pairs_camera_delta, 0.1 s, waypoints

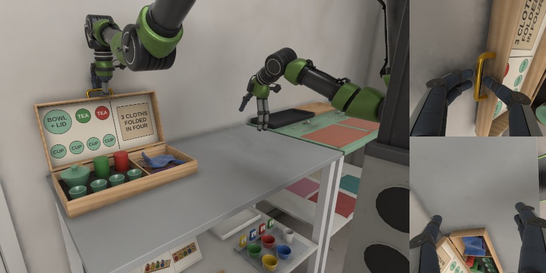R 173 -72 956, -15 85 50, 38 52 -77, 126, tips 0 -75 145, 12 74 147, -12 74 147. L -398 -179 978, -43 50 75, 46 84 -30, 17, tips 0 18 145, 12 -16 146, -12 -17 146. Base. Camera 1290, -1 -95 -32

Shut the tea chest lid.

R: position x=+0 y=+0 z=+0 rotation rx=+0.3 ry=-0.4 rz=+0.3 thumb thumb_x=+0 thumb_y=+0 thumb_z=+0 index index_x=+0 index_y=+1 index_z=-1 middle middle_x=+0 middle_y=+0 middle_z=+0 | L: position x=+1 y=+0 z=+0 grip=-14 thumb thumb_x=+0 thumb_y=-7 thumb_z=+0 index index_x=+0 index_y=+7 index_z=+0 middle middle_x=+0 middle_y=+7 middle_z=+0 | base forward=+0 left=+0 turn_left=+0.0
